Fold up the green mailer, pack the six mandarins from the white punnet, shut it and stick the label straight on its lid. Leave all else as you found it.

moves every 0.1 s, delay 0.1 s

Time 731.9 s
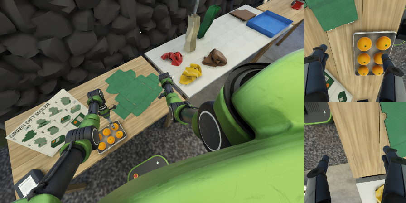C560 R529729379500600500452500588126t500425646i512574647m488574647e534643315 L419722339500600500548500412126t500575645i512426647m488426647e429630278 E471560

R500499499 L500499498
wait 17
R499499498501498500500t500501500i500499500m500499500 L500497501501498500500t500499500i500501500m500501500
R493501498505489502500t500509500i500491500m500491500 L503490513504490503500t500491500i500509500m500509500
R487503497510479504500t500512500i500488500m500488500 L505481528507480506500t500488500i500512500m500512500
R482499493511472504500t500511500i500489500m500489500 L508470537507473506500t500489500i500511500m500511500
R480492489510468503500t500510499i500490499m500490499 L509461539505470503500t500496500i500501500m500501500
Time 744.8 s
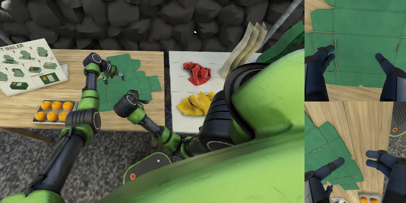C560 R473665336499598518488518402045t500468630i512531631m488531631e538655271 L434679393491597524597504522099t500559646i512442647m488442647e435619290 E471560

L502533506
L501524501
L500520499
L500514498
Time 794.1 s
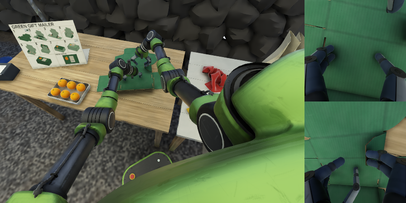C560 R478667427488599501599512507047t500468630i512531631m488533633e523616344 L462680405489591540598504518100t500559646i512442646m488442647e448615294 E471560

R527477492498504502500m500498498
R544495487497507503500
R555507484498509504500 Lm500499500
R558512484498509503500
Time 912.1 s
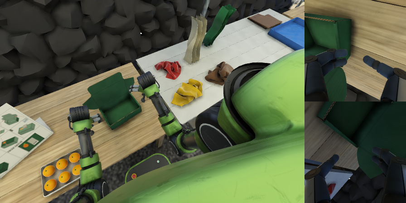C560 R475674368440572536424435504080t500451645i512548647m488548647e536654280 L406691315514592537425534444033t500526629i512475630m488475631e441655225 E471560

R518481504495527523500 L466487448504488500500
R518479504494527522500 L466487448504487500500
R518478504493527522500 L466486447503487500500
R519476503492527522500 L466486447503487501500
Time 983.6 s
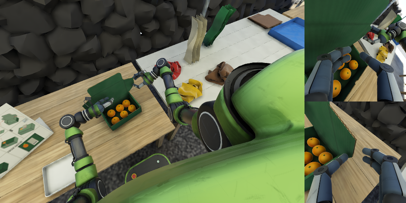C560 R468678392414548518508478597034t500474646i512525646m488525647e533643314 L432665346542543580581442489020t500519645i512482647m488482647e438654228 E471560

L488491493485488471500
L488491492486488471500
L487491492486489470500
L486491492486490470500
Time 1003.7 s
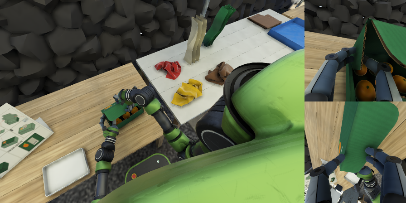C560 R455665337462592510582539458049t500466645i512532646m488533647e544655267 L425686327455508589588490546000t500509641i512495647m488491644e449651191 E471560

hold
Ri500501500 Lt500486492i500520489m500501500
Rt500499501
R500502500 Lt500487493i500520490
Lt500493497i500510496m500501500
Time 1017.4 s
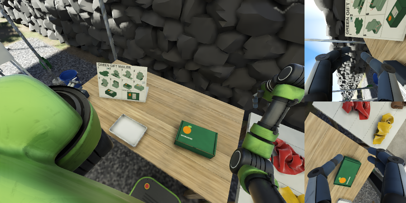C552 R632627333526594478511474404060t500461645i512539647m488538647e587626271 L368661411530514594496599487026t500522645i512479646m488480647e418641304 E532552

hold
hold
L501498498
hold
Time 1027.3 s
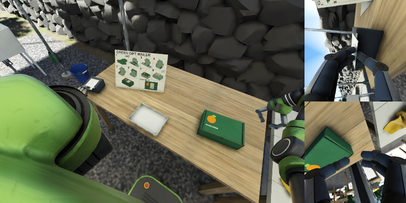C552 R651651328483590459553474420024t500479629i512521631m488520631e611602273 L371680421531514594496599487000t500509646i512493648m488493648e414635312 E532552

Lt500494496i500507496m500508496
Lt500489493i500513494m500513494
L500498499t500485492i500514494m500514494
L500498498
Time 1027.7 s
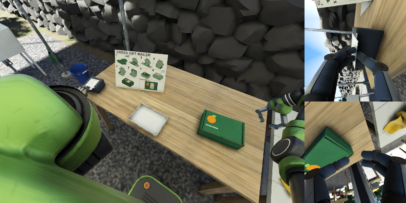C552 R651651327483590459553474420025t500479629i512521631m488521631e611602273 L371680421531514594496599487000t500509645i512494646m488494646e414635312 E532552

hold
hold
L500499498
L500498498
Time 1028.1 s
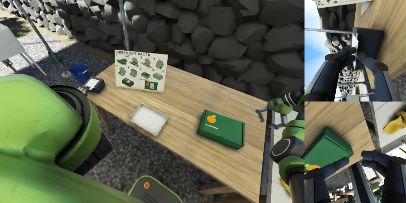C552 R651651327483590459553474420025t500479629i512521631m488521631e611602273 L371680421531514594496599487000t500508645i512495646m488495646e414635312 E532552

L500497498
L500494498
L500491498
L500485498
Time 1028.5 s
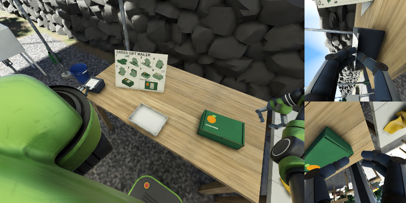C552 R651651327483590459553474420025t500479629i512521631m488521631e611602272 L371678421531514594496599487000t500508645i512496646m488496646e415635312 E532552

L500480498
R500499497 L500474498
L501469498
L501465499
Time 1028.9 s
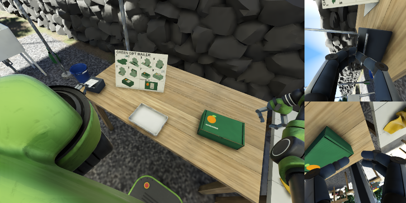C552 R651651327483590459553474420025t500479629i512521631m488521631e611602273 L371672421530514594496599486000t500508644i512495646m488496646e416636311 E532552

L501462499
L500470499
L500483499
hold
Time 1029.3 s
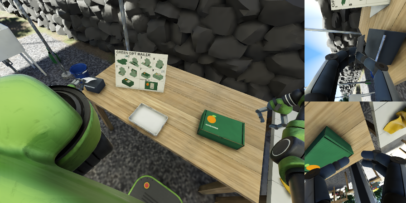C552 R651651327483590459553474420025t500479629i512521631m488521631e611602273 L371660421530514594496599486000t500508644i512495646m488496646e416637310 E532552

hold
hold
R483506513501497499500 L514494481501500501500
R466512528502493497500 L529490464500500501500
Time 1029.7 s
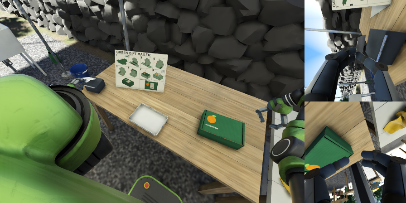C552 R651651327483590459553474420025t500479629i512521631m488521631e611602272 L371660421531514594496599487000t500508644i512495646m488496646e416637310 E532552

R451515538503489495500 L543491453499499501500
R447514537503487495500 L549494456497499499500
R445513536504485494500 L556497464497500499500
R444513534505484494500 L561499472497501499500
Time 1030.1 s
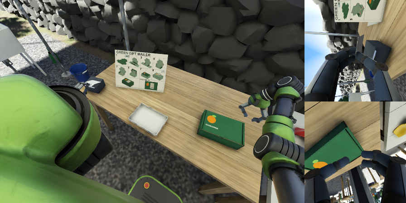C552 R634657341493592461562473427025t500479629i512521631m488521631e602606278 L386658406529517594495599484000t500508644i512495646m488496646e428648299 E532552

R444512534507484494500 L564501478496501500500
R444512534508484494500 L565502481495501500500
R444512533509485495500 L564502482495500501500
R443511533509485495500 L564502482495500502500
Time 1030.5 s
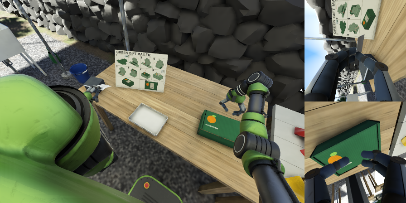C552 R612662356509595470575473440025t500479629i512521631m488521631e585613283 L411659398529523593495597478000t500508644i512495646m488496646e446656285 E532552

R443511532510485495500 L564502481495500502500
R443509531510485494500 L564502481494500502500
R443510530511484494500 L564502482494500502500
R442510530512484494500 L564502482494500501500
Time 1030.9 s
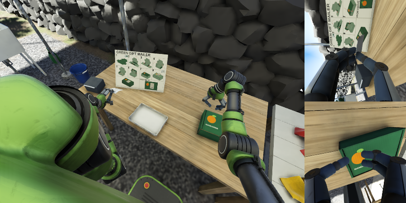C552 R594665366519596482583474450025t500479629i512521631m488521631e575616285 L431660393528530591493596471000t500508644i512495646m488496646e454657277 E532552

R441509529513484494500 L564503482496501501500
R441508528513484494500 L564503482497502501500
R441509527514484494500 L564504482498502501500
R445508526514486495500 L564504482498502500500
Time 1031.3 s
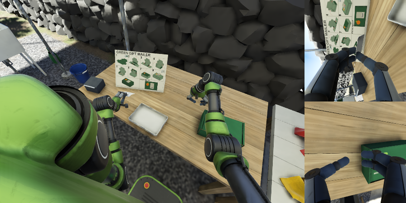C552 R573669378529596501589474464025t500479629i512521631m488521631e563620285 L454661387528535590491594466000t500508644i512495646m488496646e459658266 E532552

R462506517510490497500 L564506482498501500500
L564506482499500500500
R496500501 L564507481500500501500
L564507479501500501500
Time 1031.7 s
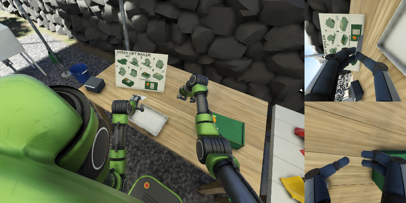C552 R561671384532594515592473471025t500479629i512521631m488521631e556621285 L478664381527537589490593464000t500508644i512495646m488496646e458657257 E532552

L563508478501500501500
L562508477502500500500
L562508477502500499500
L563508477503499499500
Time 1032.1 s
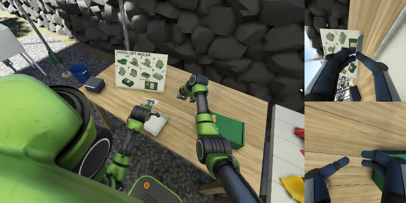C552 R561671385531594515592474471025t500479629i512521631m488521631e555621285 L500667373526536590490593466000t500508644i512495646m488496646e452656255 E532552

L563509478503499499500
L563509478504498498500
L563509477504498498500
L563509477504499498500
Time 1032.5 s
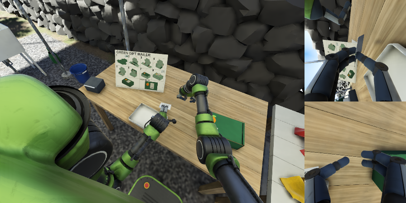C552 R561671385531594515592474471025t500479629i512521631m488521631e556621285 L525671365524531592492595470000t500508644i512495646m488496646e451657262 E532552

L562510477505499498500
L558510479505499498500
L541507485504499499500
L520503492
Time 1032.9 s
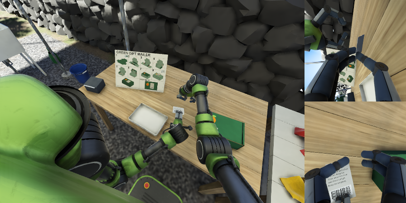C552 R561671385531594515592474471025t500479629i512521631m488521631e555621285 L544674358523525594494597475000t500508644i512495646m488496646e457658268 E532552

hold
hold
hold
hold
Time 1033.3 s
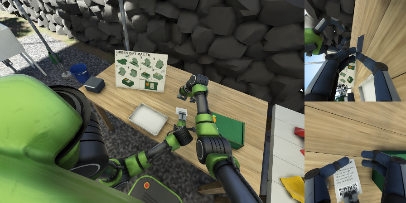C552 R561671384531594515592474471025t500479629i512521631m488521631e555621285 L547674357522525594495597476000t500508644i512495646m488496646e459658270 E532552

hold
hold
R500499500 L500500499
Lt500487494i500512494m500512494
hold
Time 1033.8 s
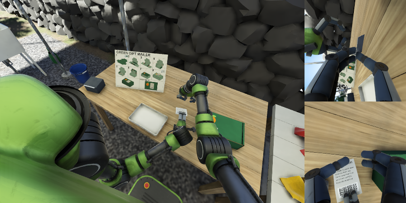C552 R561671385531594515592474471025t500479629i512521631m488521631e555621285 L546674357522525594494597476000t500508644i512495646m488496646e459658270 E532552

hold
R500498498 L500499499
R500494498e500494501 L500494499e501495500
R500487498e500486501 L500487499e501488500
R500478499e500478501 L500478499e501480501
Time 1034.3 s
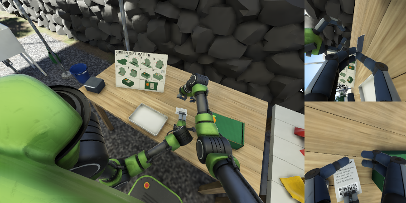C552 R561671385531594515592474471025t500479629i512521631m488521631e555622285 L546674357523525594494597476000t500508645i512496646m488496646e459658270 E532552

R500471499e500474502 L500471499e502476501
R500468499e500473502 L500469499e502475501
R500471498e500473502 L500471499e502475501
R501473498e500473501 L500473499e501475501
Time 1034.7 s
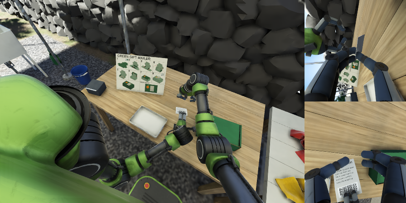C552 R561669385531594515592474471025t500479629i512521631m488521631e555621285 L546673357523525594494597476000t500508645i512496646m488496646e460658270 E532552

R501475499e500473501 L500474499e501475500
R500477499e500474501 L500477499e500475500
R500483499e500476501 L500483499e500477500
hold
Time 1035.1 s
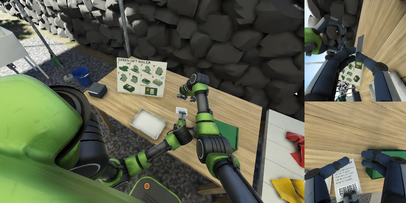C552 R561670385531594515592474471025t500479629i512521631m488521631e555621285 L546674357523525594495597476000t500508645i512496646m488496646e459658270 E532552

hold
hold
hold
hold
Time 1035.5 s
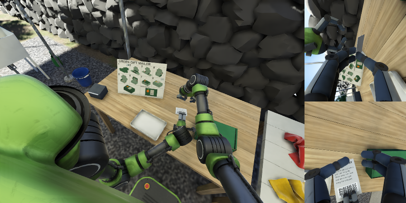C552 R561671385531594515592474471025t500479629i512521631m488521631e555621285 L546675358522525594494597476000t500508645i512496646m488496646e459658270 E532552

hold
B500498498
B502489492
B505474482
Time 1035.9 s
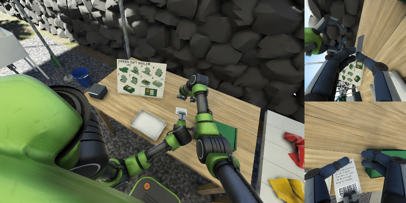C552 R562671385532594515592473471025t500479629i512521631m488521631e557621284 L547674357523525594495597476000t500508645i512496646m488496646e461658269 E532552

B508460472
B510449464
B510443460
B510442459
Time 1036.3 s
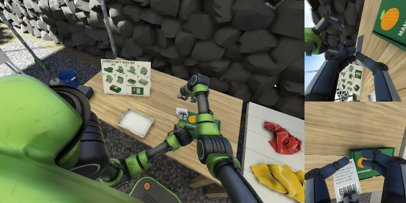C552 R563671384531594515592474471025t500479629i512521631m488521631e553621286 L548675357523525594494597476000t500508645i512496646m488496646e457658270 E532552

B510447462
R493497499500500499500 B508455468
B506467476
L495500501500500499500 B503481485
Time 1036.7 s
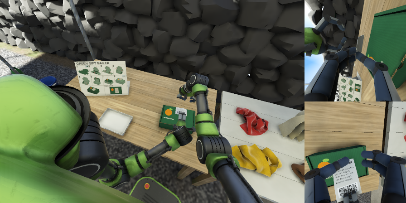C552 R560671385531594515592474471025t500479629i512521631m488521631e553621286 L545674358522525594494597476000t500508645i512496646m488496646e457658270 E532552

L496500501
hold
hold
hold
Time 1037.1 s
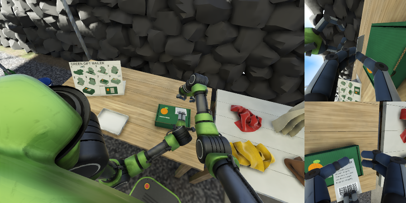C552 R561671385532594515592473471025t500479629i512521631m488521631e556621285 L546675357522525594495597476000t500508645i512496646m488496646e460658269 E532552

hold
hold
hold
hold
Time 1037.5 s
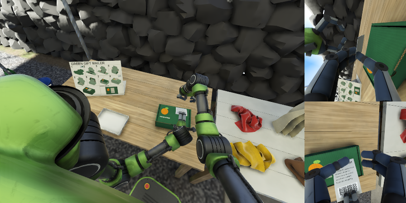C552 R561671385531594515592474471025t500479629i512521631m488521631e555621285 L546675358522525594495597476000t500508645i512496646m488496646e459658270 E532552

Lt500488494i500513493
hold
hold
hold
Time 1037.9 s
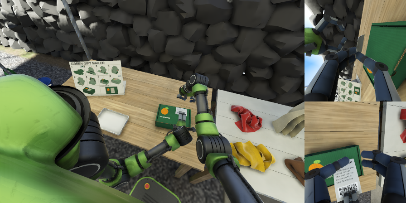C552 R561671385532594515592473471025t500479629i512521631m488521631e556621285 L547675357523525594495597476000t500508644i512496646m488496646e459658269 E532552

L501508500500499500500
L500517502
L500523502500498500500
L499524502
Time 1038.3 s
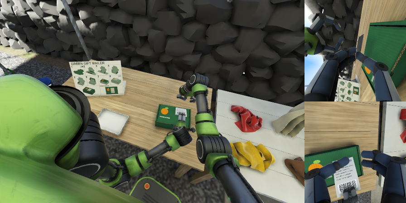C552 R561671385532594515592474471025t500479629i512521631m488521631e555621285 L546680358521525595495597476000t500508644i512496646m488496646e459658270 E532552

L500522501
L500521500500499500500
L500520499
L500519499
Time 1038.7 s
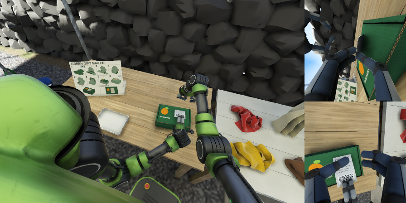C552 R561671385532594515592474471025t500479629i512521631m488521631e555621285 L546688359520525595496597476000t500508644i512496646m488496646e460658270 E532552

L500513499
hold
hold
hold
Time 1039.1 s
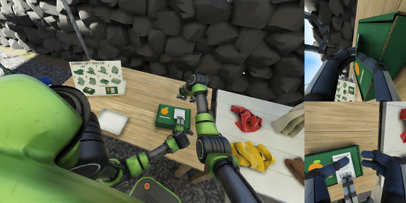C552 R561671385532594515592474471025t500479629i512521631m488521631e555621285 L546691359520525595496597476000t500508644i512496646m488496646e460658270 E532552

hold
R496520491497500502500
R491540483494499504500
R488555475492499505500
R488554475492499505500
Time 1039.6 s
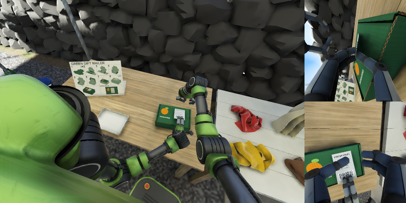C552 R559680381529595511593475473025t500479629i512521631m488521631e555623284 L546691359520525595496597475000t500508644i512496646m488496646e460658270 E532552

R491543480494499504500
R494530488496499503500
R497518495
R499512497
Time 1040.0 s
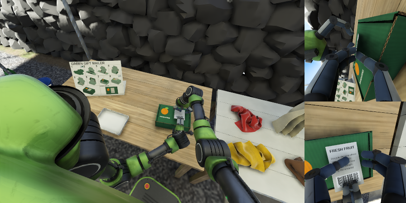C552 R556694375525597504594477475025t500479629i512521631m488521631e555624283 L546691359520525595496597475000t500508644i512496646m488496646e460658270 E532552

R501510498
R501510499
R500509499
R500509499
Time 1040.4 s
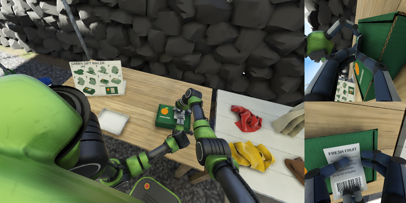C552 R556698375524597504594478476024t500479629i512521631m488521631e555622284 L546691359520525595496597475000t500508644i512496646m488496646e460658270 E532552

R501508498
Rt500496503m500499500
Rt500495504m500499500
hold
